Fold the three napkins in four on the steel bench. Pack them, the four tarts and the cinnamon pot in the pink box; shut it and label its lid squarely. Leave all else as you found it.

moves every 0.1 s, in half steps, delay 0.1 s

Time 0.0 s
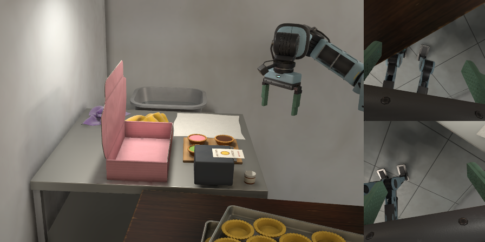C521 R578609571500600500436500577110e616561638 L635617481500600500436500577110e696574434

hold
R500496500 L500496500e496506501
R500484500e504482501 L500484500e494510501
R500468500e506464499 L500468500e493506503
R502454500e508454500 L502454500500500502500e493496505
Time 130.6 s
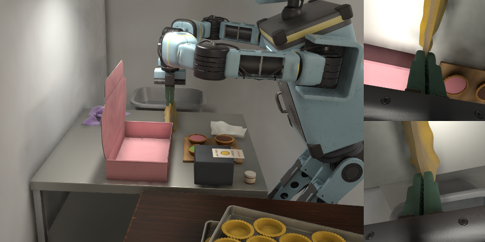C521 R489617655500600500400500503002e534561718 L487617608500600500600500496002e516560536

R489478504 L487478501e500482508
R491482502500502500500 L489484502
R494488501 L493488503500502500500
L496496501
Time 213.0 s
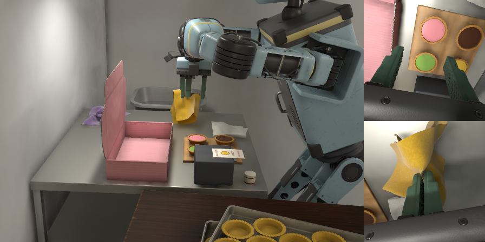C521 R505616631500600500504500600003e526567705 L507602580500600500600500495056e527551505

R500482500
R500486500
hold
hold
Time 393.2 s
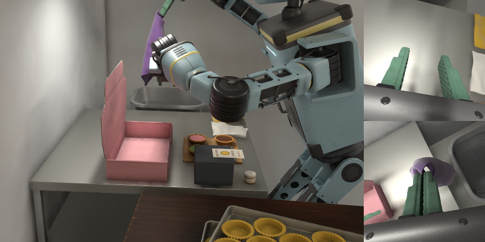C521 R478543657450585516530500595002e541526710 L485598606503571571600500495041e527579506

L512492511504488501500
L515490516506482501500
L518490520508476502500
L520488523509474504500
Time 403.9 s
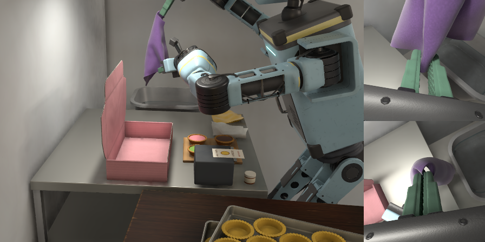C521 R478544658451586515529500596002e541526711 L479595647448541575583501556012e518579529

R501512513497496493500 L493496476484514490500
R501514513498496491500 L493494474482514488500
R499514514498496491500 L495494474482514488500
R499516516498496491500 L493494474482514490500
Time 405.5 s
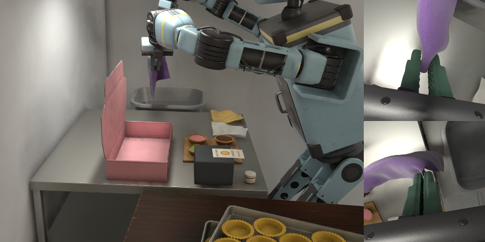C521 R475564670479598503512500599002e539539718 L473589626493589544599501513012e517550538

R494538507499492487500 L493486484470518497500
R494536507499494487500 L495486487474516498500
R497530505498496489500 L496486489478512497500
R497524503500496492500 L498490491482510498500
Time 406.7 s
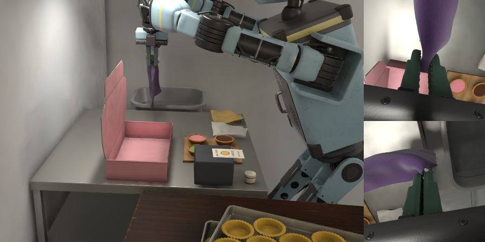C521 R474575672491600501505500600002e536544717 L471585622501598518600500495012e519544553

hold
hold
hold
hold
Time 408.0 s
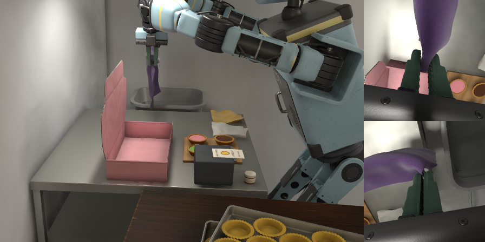C521 R474575672491600501505500600002e536544717 L471585622501598518600500495012e519544553

R463504482501500515500 L463504482500500520500
R459504481500500516500 L460504479501500523500
R458510478500500518500 L458506478501500525500
R456510478502500519500 L458510478501500525500e501498469
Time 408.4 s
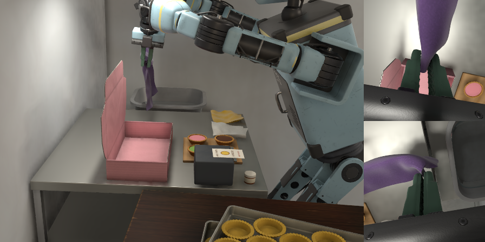C521 R465576669480598501505500600002e534544713 L463585618486597518599515495012e518544547

R460510479502500519500 L460510479501500523500e503496470
R465512480500500516500 L466510478502500519500
R475514484499500512500 L475512484501500515500
R484512488500500508500 L484512488500500510500
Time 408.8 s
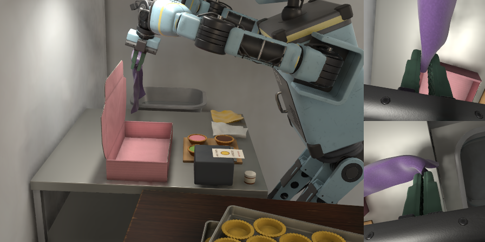C521 R458578664469595502505500600002e532545711 L455588614472594519595529495012e518544543

R495514493 L495514493
R505518495 L503518495
R513520497 L511522496
R519524498 L517524498
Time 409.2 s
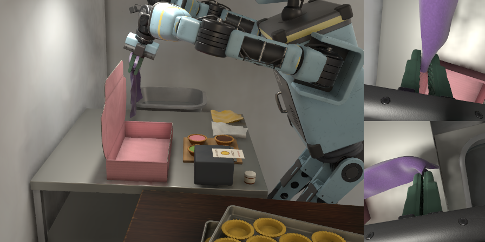C521 R457582662466594502505500600002e532547711 L454591612468593519594534495012e518546539

R523526497 L519524496
R524526495 L519524496
R526526495 L521526496
R528526496498500498500 L524526495
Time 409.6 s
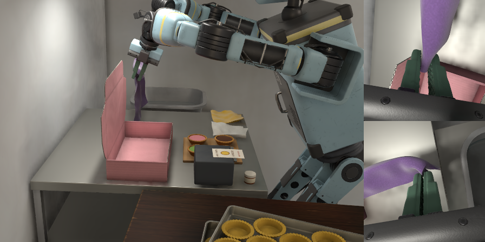C521 R461587662466594502505500600002e533549714 L458596611468593519594534495012e518547536

R531528497499500496500e509506516 L528528496500500498500
R535528498e509506516 L531528497501500496500
R540528496501500496500e510508519 L532528495499500494500e504502482
R542528495499500494500e509512516 L534526495499500494500
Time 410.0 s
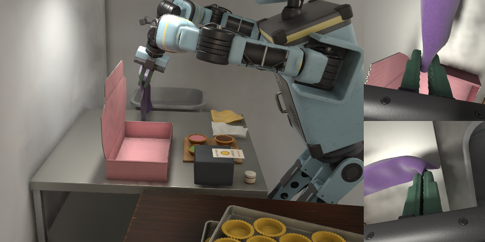C521 R468593661467595502505500600002e535551718 L463602610469593519594533495012e518550532

R542528495499500494500e509506514 L535524498499500494500
R542532497499500494500e509508514 L536530496499500494500
R542532495499500494500e509510514 L534530495499500494500
R542532495500500492500e506516511 L534530495499500494500
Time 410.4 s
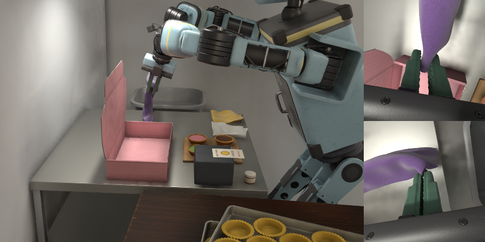C521 R477599660471596501505500600002e537553721 L471608609473594519596529495012e519550529

R540532496500500492500e506516511 L536530496500500492500
R540532496500498492500e504516509 L536530496500500492500
R540532494500498492500e506510510 L533528497500500492500
R540536496500500492500 L533532497500500492500
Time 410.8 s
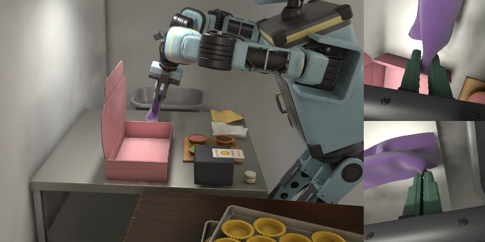C521 R486606659477597501505500600002e539556724 L479614608478596518597524495012e519553526

R538534496500500492500 L533530497500500492500
R540538496500500490500 L536534496500500490500
R540536496500500490500 L536530496500500490500
R538534496500500492500 L536530496500500490500
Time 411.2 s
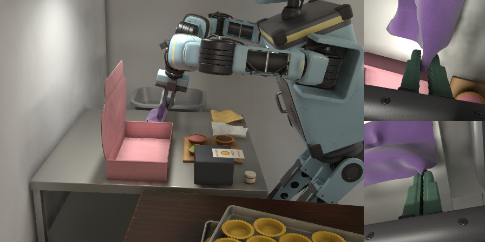C521 R496615658484599501505500600002e540560726 L487622607485597518599516495012e519557524

R538534496498500491500 L533530497498500491500
R538532496498500491500 L533528497500500492500
R537534498500500492500 L533526497500500492500
R538534496501500494500 L533526497499500494500
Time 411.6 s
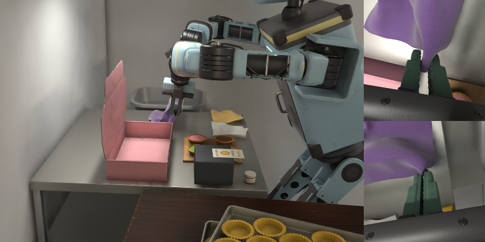C521 R504622657490600500505500600002e541564727 L495628607491598518599510495012e519560523

R538536496499500494500 L533526497499500494500
R540538496500500492500e503512505 L535524498500500492500e501508496
R540536496500500492500 L535524498500500492500e501506496
R538534496499500494500 L533524497499500494500
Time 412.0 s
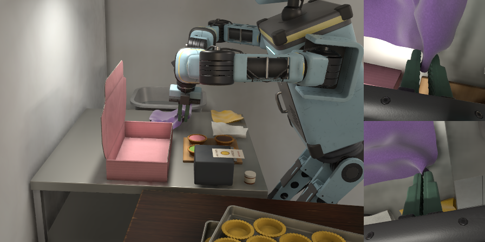C521 R511629656495600500505500600002e541566728 L501633606496598518600505495012e519562522

R535532498499500494500 L531522497499500494500
R529528498 L527518498
R521522498501498496500 L519514498501500496500
R515514499 L515510499
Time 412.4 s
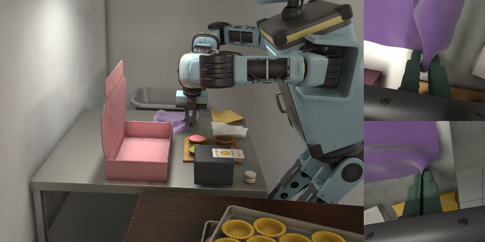C521 R519636655499600500505500600002e542570728 L508638605500599517600501495012e519565521

R509506498
hold
L500500500
hold
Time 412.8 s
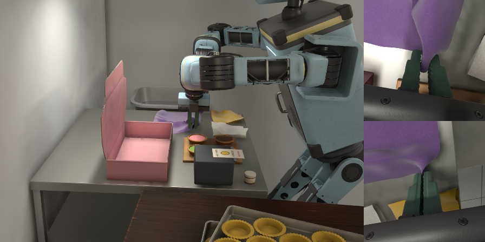C521 R521638655500600500504500600002e542571728 L510639605501598518600500495012e519565521

R500502500
R504510501 L502504498
R506518501 L504508499
R508522502 L506512499
R510524500 L508512500
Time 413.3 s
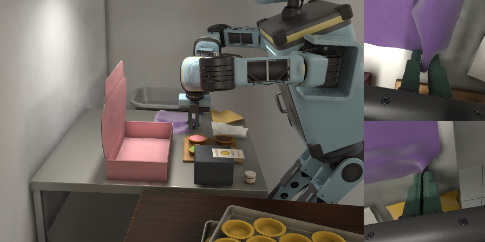C521 R522640655500600500504500600002e542572728 L510640605501598518600500495012e519566521

R508522500 L510510500
R506516501498500500510 L510508500500500500508
R503510503498500500507 L508504500
R501506504500500500504 L508502500500500500510
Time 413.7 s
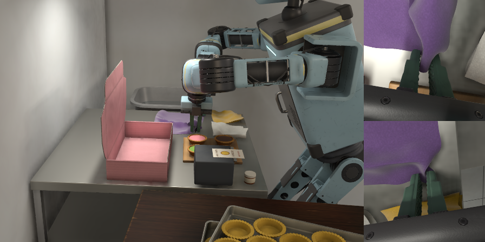C521 R524644656500600500505500600012e543574729 L512642605501598518600500495013e519567521

R499500506 L510500500500500500507
R500500508500500500511 L513500499500500500507
R500500510 L511500498
R500500510500500500507 L510500500500500500514
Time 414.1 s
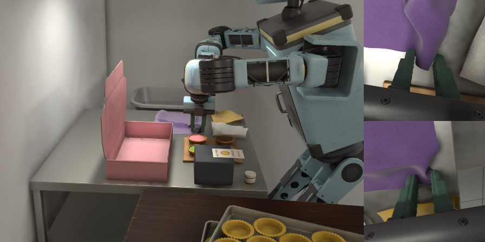C521 R523644657500600500504500600019e544575730 L515642605501598518600500495030e520567520

R500500510 L510500500
R500500508500500500506 L508500500500500500510
R501500506 L506500499
R501498504 L504498499
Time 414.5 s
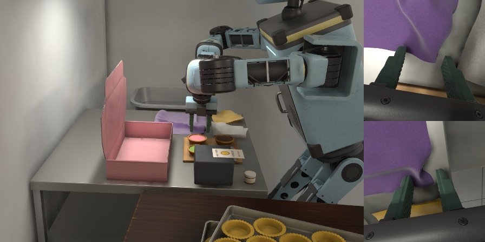C521 R523644659500600500505500600032e545574731 L517642605500598518600500495050e520567520

R499490504500498500500 L502492500
R498480502500494500500 L500480500
R496468501500488500500e498476502 L498466500e502474500
R494456501500484500503 L496456499
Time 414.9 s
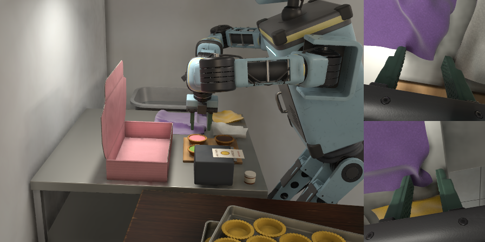C521 R523642660500600500501500600032e546573732 L517639605501598518600500495050e520566520

R494450501500482500500 L498450502
R492450500500480498500 L498450502
R491456502502478498500 L496456501
R490464500500476500500 L494466501
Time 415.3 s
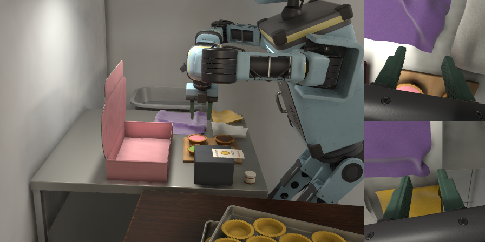C521 R521630660500600500485500599035e546566732 L516627605500598518600500495050e520559519

R490476500500476500500 L492478500
R487484501500476500500 L489484502498500500497
R485488501500474500500 L487488501
R485488501500472500500 L483488502498500500500
